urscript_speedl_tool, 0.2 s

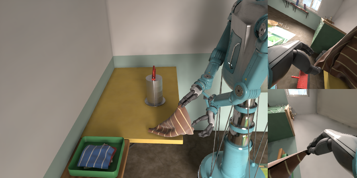R 192 620 926, -80 51 -33, -11 -66 -74, 0, tips 14 41 125, 23 48 125, 4 49 126. L 292 838 989, -88 42 -23, -32 -15 94, 59, tips 15 -10 125, 21 -84 125, 4 -84 125. Base. Camera 865, -4 48 87, 100 8 0

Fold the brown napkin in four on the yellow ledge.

speedl(in_tool([0.000, 0.000, 0.000, 0.00, 0.00, 0.00]), a=5) # right
rq_move(255) # right
set_thumb([0.000, 0.000, 0.000]) # right
set_index([0.000, 0.000, 0.000]) # right
set_middle([0.000, 0.000, 0.000]) # right
speedl(in_tool([0.006, 0.005, 0.042, 0.00, 0.00, 0.00]), a=5) # left
rq_move(98) # left
set_thumb([0.000, 0.000, 0.000]) # left
set_index([0.000, 0.000, 0.000]) # left
set_middle([0.000, 0.000, 0.000]) # left
set_base([0.000, 0.000, 0.00])
